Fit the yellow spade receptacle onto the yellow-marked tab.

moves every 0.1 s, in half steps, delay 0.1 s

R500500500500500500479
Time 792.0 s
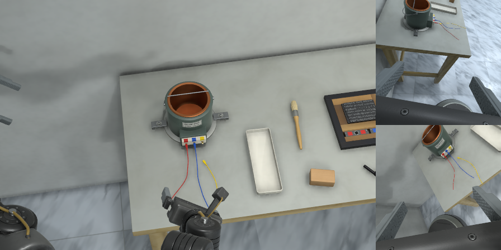C557 R487809393484567572588543480110e459750291 L366816471578562496498496400110e260776509

R503510511501496498500
R508526529503492495471
R514546551508486491500
R519562568510480487489
R521572576510476487500
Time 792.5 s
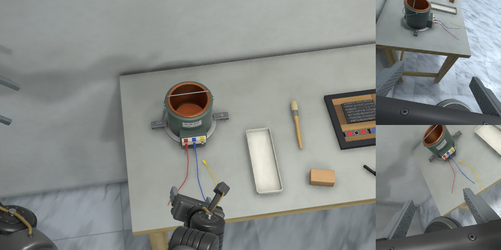C557 R488815399481565573591539488074e464753295 L366816471578562496498496400110e261776509

R522574579511476486492
R520574578511478486500
R518572577511478486492
R518570577511478486500
R520572578512476484492
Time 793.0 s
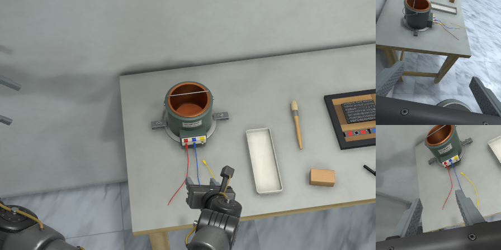C557 R494834419473561575595528511056e479768312 L366816471578562496498496400110e261776509

R521572576511478486500
R521572576511478486496
R520572578509478485500
R520572578510476483500
R520572578511478486500
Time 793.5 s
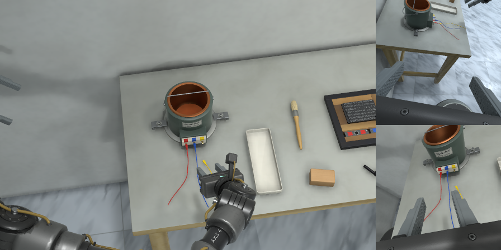C557 R499852439465558574593514533044e487787335 L366816471578562496498496400110e261776509

R520572575511478486500
R518562567508480486500
R514548553506484490500
R510530534504492493500
hold
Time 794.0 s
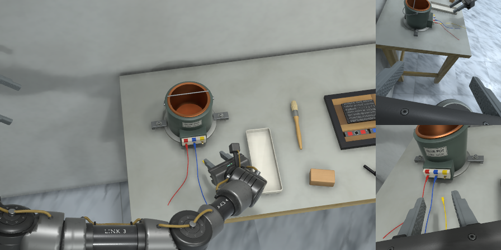C557 R504868455458556572587501550044e487799364 L366817471578562496498496400110e261776509

hold
hold
hold
R491516511500500500471
R482534522500498500500
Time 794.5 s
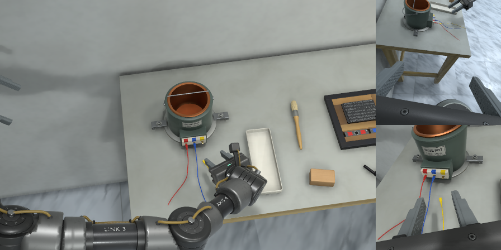C557 R504868456459556572587500550044e486800367 L366816471578562496498496400110e261776509

R473554533
R471562536
R471564532
R481556523501500498500
R490548513
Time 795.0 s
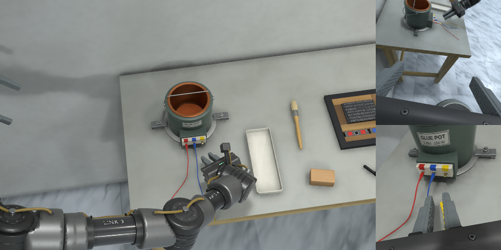C557 R498882464458556571586500551015e482808376 L366817471578562496498496400110e261776509

R497538505
R499534502
R500528500
R500518500
hold
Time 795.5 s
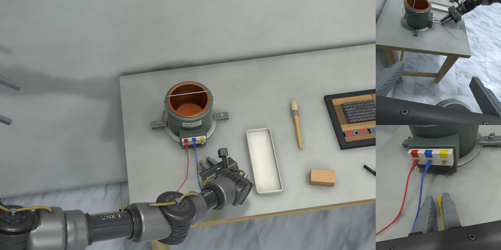C557 R497891465458556572586500551015e477814383 L366816471578562496498496400110e261776509

R500500500
hold
hold
R500500500500500500485
hold
hold
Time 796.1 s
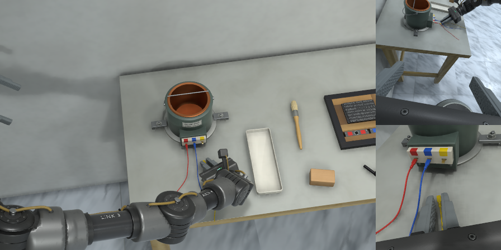C557 R497892465458556572586500551005e477815384 L366816471578562496498496400110e261776509

hold
hold
hold
R500480500
R499462502500504500500
R498460508500516500500
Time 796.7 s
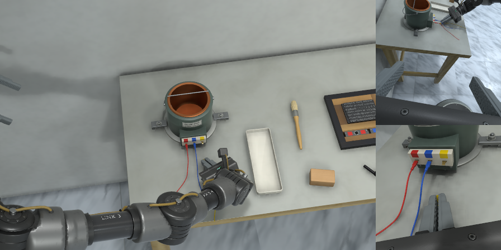C557 R497889465458556572586499551003e477814383 L366817471578562496498496400110e260776509

R496474514500528500500
R497482517502534501500
R498482518502536501500
R500484516502534501500
R500486516502532501500
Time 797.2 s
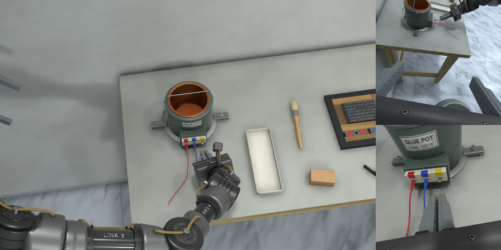C557 R496883469477556580596500527003e481814366 L366816471578562496498496400110e260776509

R497492520502522501500
R496494521502512501500
R497498517
R499500509501502498500
hold
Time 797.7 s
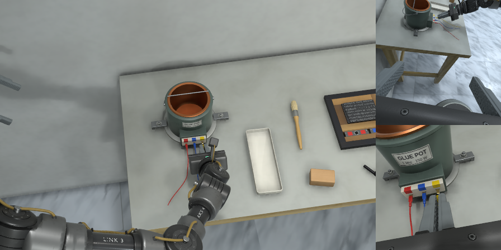C557 R496882473488555583599500514003e480816363 L366817471578562496498496400110e261776509

R498500499
hold
R498500499496500500500
R499500502487498499500
R499500506485496498500
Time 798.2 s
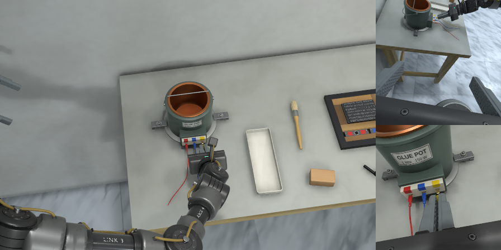C557 R496882473489556582599500514003e480816363 L366816471578562496498496400110e261776509

R499500509489498498500
R498500508
R499500506
R499500506
R499500506
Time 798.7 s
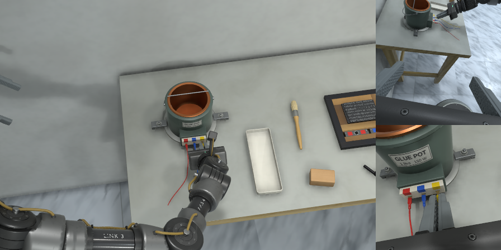C557 R496882474488561578599500515003e481814366 L366816470578562496498496400110e261776509

hold
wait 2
R499500509
R498502515
R496502518
R496502521
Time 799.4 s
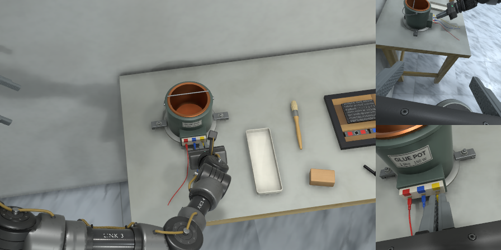C557 R496882475488562578599500515003e480814367 L366816470578562496498496400110e261776509

R496502526
R495502527
R494500529
R493500531
R494500529
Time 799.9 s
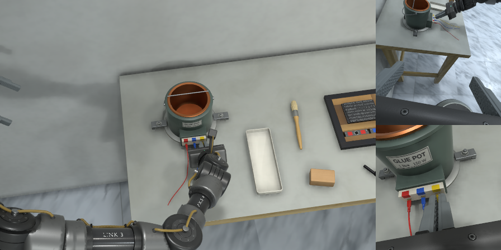C557 R496882476488563577599500515003e480814369 L366816470578562496498496400110e261776509

hold
R494500525
R496500518
R497498512
R497498505
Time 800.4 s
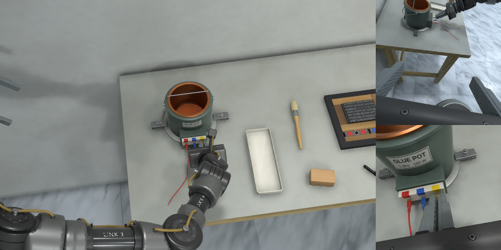C557 R496882476488563577599500515003e480814369 L366816470578562496498496400110e260776509

R498496499
R499496497
R498496496
R499496494
hold
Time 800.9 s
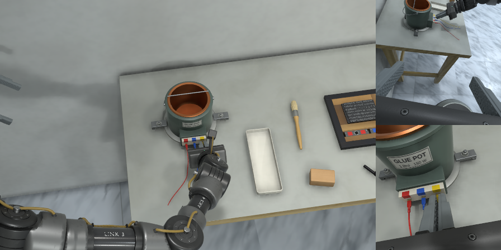C557 R496882476489561578599500515003e480814368 L366817471578562496498496400110e260776509

hold
R499498497
R499498497500500500511
R498498499
hold
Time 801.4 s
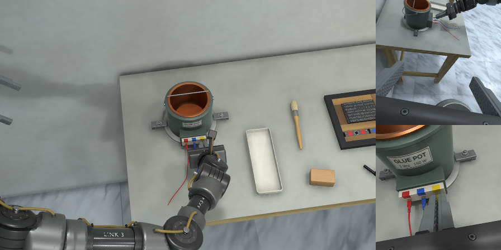C557 R496882476489561578599500514004e480815368 L366817471578562496498496400110e261776509

R500500500
R500498500
R500486496
R501470487499500502504
R505454473496500500500
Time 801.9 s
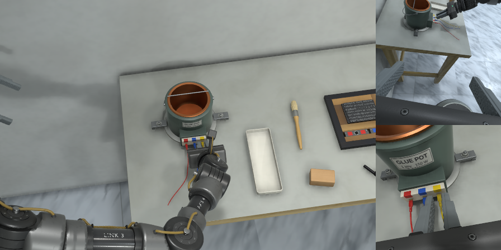C557 R496880475489561578599500515018e481814367 L366817471578562496498496400110e261776509

R506444459489500498504
R508436449485500498500
R507440450482502498500
R506450459485502498500
R503466472489500498500
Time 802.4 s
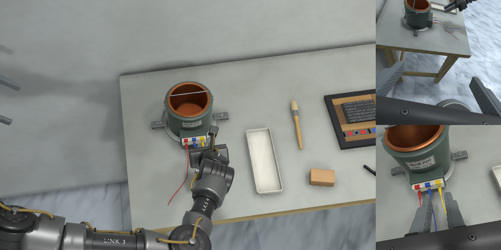C557 R497866464490569571599500513022e485803357 L366816471578562496498496400110e260776509

R500482484
R501492494497500501503
hold
hold
hold
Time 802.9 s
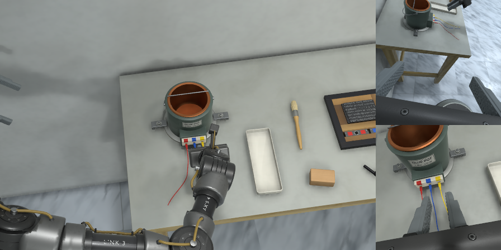C557 R498863461491572569599500513025e487799355 L366816471578562496498496400110e261776509

R500500500
hold
hold
hold
hold
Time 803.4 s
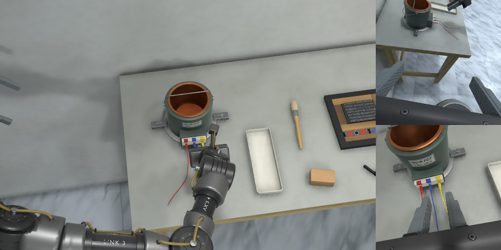C557 R498863461490572569599500513025e487799355 L366816471578562496498496400110e261776509

hold
hold
hold
hold
hold
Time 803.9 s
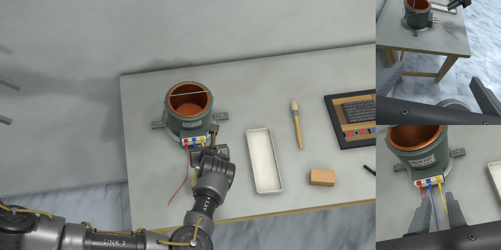C557 R498863461490572569599500513025e487799355 L366816471578562496498496400110e261776509

done
